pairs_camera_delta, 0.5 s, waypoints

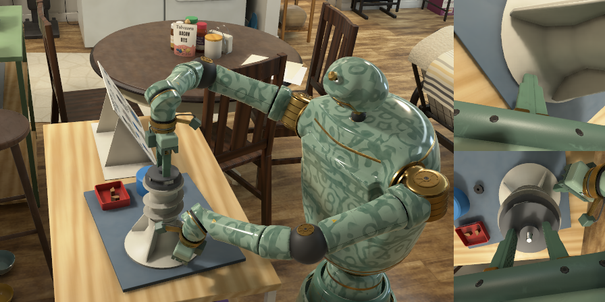R -170 45 1585, -5 86 51, 39 49 -78, 40. L -129 294 1635, -28 57 77, 32 -70 63, 0. Base. Camera 1126, 5 -86 -51

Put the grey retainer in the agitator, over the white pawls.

R: position x=+2 y=-56 z=-7 rotation rx=+0.3 ry=-4.7 rz=-2.8 | L: position x=+0 y=+0 z=+0 rotation rx=+0.0 ry=+0.0 rz=-0.1 | base forward=+0 left=+0 turn_left=+0.0
